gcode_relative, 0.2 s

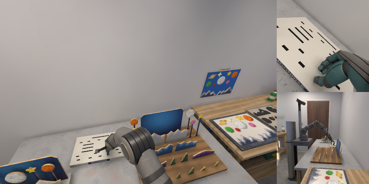R 567 202 37, -11 15 -98, 99 3 -11, 17, tips 13 24 105, 18 54 105, 2 53 105. Base. Head -15 31. Camera 29 139 787, 83 -22 -51, -25 -97 0

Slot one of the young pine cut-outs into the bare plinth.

G91 G1 X0.0 Y0.0 Z0.0 A0.0 B0.0 C0.0 S1.1
